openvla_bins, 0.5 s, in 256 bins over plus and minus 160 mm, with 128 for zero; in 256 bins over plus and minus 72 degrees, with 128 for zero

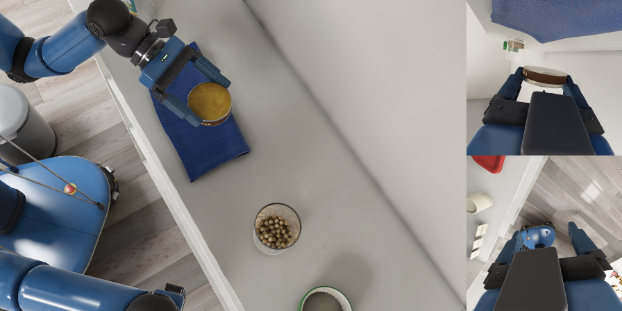R -117 305 838, -3 35 94, -25 90 -35, 94. L -44 -99 839, 77 62 18, 55 -78 31, 80. Camera 2003, 3 -35 -93

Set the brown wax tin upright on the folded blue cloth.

128 128 128 128 128 128 255 101 127 181 128 128 126 201
